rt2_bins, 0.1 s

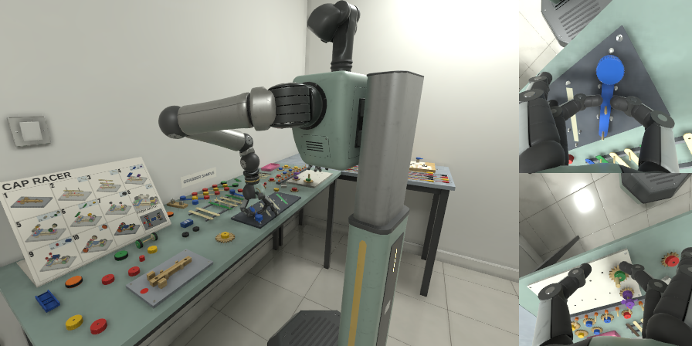R 348 -442 113, 1 0 -100, 11 99 0, 41, tips 0 -31 145, 23 102 129, 0 28 146, -23 102 129. L 327 113 17, -5 -9 -99, 48 87 -10, 9, tips 0 16 129, 23 -82 143, 0 -12 131, -23 -82 143. Base. Camera -343 751 460, 69 -67 -27, -70 -71 -1

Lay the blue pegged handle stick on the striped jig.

0 128 128 128 128 128 128 170 128 128 128 128 128 128 128 128 128 128 128 128 128 128 127 128 128 128 255 128 128 128 128 128 128 128 128 128 128 128 128 128 128 128
